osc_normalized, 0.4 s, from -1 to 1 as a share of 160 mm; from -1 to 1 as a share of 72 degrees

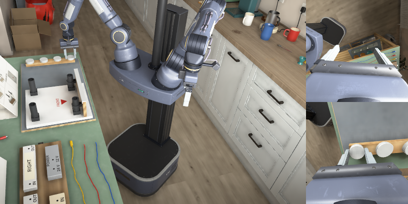R 169 -540 888, 0 0 -100, 83 -55 0, 46. L 355 416 1196, 0 0 -100, 87 50 0, 110. Base. Camera 1200 806 1879, -65 -42 -63, -60 79 9

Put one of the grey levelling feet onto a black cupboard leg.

[0.004, 0.001, 0.244, 0.001, 0.001, 0.104, 0.37, 0.002, -0.003, 0.001, 0.000, 0.000, 0.000, -1.00, 0.000, 0.000, 0.000]
